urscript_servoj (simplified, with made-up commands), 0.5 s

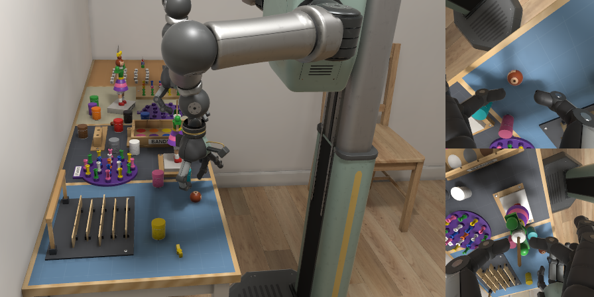R joints 110 28 -115 130 -64 5 23, 381 -98 178, -2 5 -100, -97 26 4, 26, tips 0 -23 129, 23 86 141, 0 21 131, -23 86 142. L joints 93 28 -120 126 -63 -13 56, 350 112 65, -3 -3 -100, 61 79 -4, 39, tips 0 29 129, 23 -103 129, 0 -27 130, -23 -100 132. Torso joints 786. Base. Camera 479 1218 723, -16 -88 -44, -99 16 5
right: servoj([1.9191, 0.4932, -2.0145, 2.2609, -1.1173, 0.0803, 0.4082])
right: rq_move(203)
right: set_thumb([0.000, -0.023, 0.129])
right: set_index([0.023, 0.086, 0.141])
right: set_middle([0.000, 0.021, 0.131])
right: set_ring([-0.023, 0.086, 0.142])
left: servoj([1.6153, 0.4805, -2.0984, 2.1959, -1.0958, -0.2344, 0.9799])
left: rq_move(176)
left: set_thumb([0.000, 0.029, 0.129])
left: set_index([0.023, -0.103, 0.129])
left: set_middle([0.000, -0.027, 0.130])
left: set_ring([-0.023, -0.100, 0.132])
set_torso([0.786])
set_base([0.000, 0.000, 0.0000])

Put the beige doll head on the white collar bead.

right: servoj([2.0774, 0.5782, -1.9157, 2.2953, -1.1938, 0.2864, 0.4469])
right: rq_move(197)
right: set_thumb([0.000, -0.024, 0.129])
right: set_index([0.023, 0.102, 0.130])
right: set_middle([0.000, 0.023, 0.131])
right: set_ring([-0.023, 0.102, 0.129])
left: servoj([1.5686, 0.4638, -2.0873, 2.1824, -1.0858, -0.2736, 1.1961])
left: set_index([0.023, -0.104, 0.129])
left: set_ring([-0.023, -0.103, 0.128])
set_base([0.000, 0.000, 0.0004])
